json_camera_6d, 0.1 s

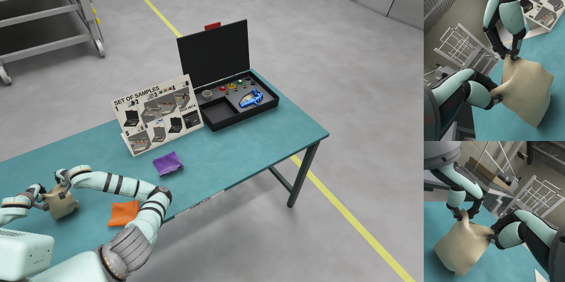R -598 175 1178, -34 61 72, -72 -66 22, 0, tips 14 38 102, 18 46 105, 4 44 103. L -669 224 1167, -6 50 87, 24 85 -47, 1, tips 14 -35 103, 18 -48 104, 3 -49 105. Base. Camera 1180, 0 -66 -75
{"right": {"position": [-0.598, 0.175, 1.178], "rotation": [-0.607, 0.440, -0.662, -0.717, -0.663, 0.216], "gripper": 0.000, "thumb": [0.014, 0.038, 0.102], "index": [0.018, 0.046, 0.105], "middle": [0.004, 0.044, 0.103]}, "left": {"position": [-0.669, 0.224, 1.167], "rotation": [0.968, -0.184, 0.170, 0.244, 0.848, -0.471], "gripper": 0.001, "thumb": [0.014, -0.035, 0.103], "index": [0.018, -0.048, 0.104], "middle": [0.003, -0.049, 0.105]}, "base": [0.000, 0.000, 0.000]}

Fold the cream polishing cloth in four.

{"right": {"position": [-0.586, 0.200, 1.178], "rotation": [-0.609, 0.429, -0.667, -0.720, -0.652, 0.238], "gripper": 0.000, "thumb": [0.015, 0.049, 0.097], "index": [0.017, 0.036, 0.100], "middle": [0.004, 0.041, 0.102]}, "left": {"position": [-0.658, 0.250, 1.167], "rotation": [0.968, -0.188, 0.167, 0.246, 0.835, -0.492], "gripper": 0.000, "thumb": [0.015, -0.047, 0.097], "index": [0.017, -0.039, 0.100], "middle": [0.004, -0.045, 0.102]}, "base": [0.000, 0.000, 0.000]}
